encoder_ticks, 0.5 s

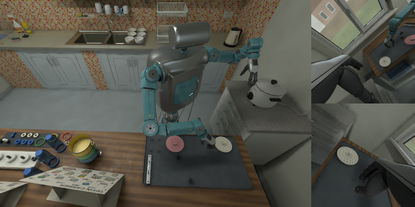R joints 49 29 -71 103 32 -63 39, 449 -51 90, -5 0 -100, 84 54 -5, 21, tips 15 29 124, 21 65 125, 4 65 125. L joints 15 67 32 136 94 -101 14, 319 340 402, 0 0 -100, -88 48 0, 96, tips 15 12 123, 21 -106 124, 4 -106 125. Torso joints 389. Base. Camera 636 -568 991, -57 35 -74, 53 85 0
2601,2383,1235,3215,2410,1336,2487,21,15,29,124,21,65,125,4,65,125,2219,2809,2408,3594,3116,903,2202,96,15,12,123,21,-106,124,4,-106,125,389,0,0,2048

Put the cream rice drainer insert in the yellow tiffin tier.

2654,2129,1190,2924,2393,1412,2421,21,15,28,124,21,65,125,4,65,125,2218,2807,2410,3594,3116,902,2202,96,15,12,123,21,-106,124,4,-106,125,389,0,0,2048
